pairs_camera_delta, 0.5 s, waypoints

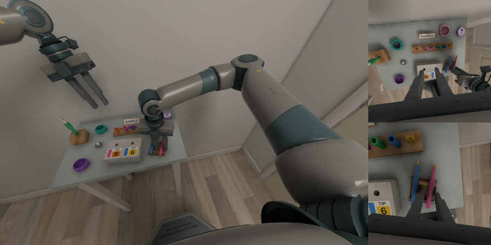R -106 115 582, 0 69 72, 100 5 -5, 32. L -332 -75 483, 24 73 64, 94 -33 2, 32. Base. Camera 526, 0 -69 -72

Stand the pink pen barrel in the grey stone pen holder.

R: position x=+0 y=+3 z=+3 rotation rx=-0.3 ry=+0.0 rz=+0.1 grip=-32 | L: position x=+0 y=+0 z=+0 rotation rx=+0.1 ry=-0.6 rz=-0.2 | base forward=+0 left=+0 turn_left=+0.0
